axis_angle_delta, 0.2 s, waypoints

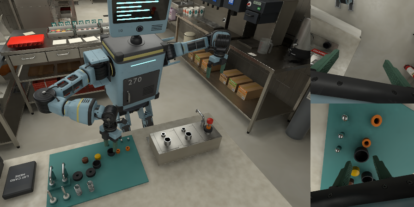R 355 -345 66, 5 -13 -99, 93 38 0, 52. L 341 383 297, 0 0 -100, 0 100 0, 110. Base. Camera 1089 -547 906, -67 44 -60, 54 84 2

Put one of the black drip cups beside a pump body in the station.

right position: -0.1 -0.1 -1.7; rotation: 0.01 0.33 0.94 0.2
left position: 0.0 0.0 0.0
base: 0.0 0.0 0.0
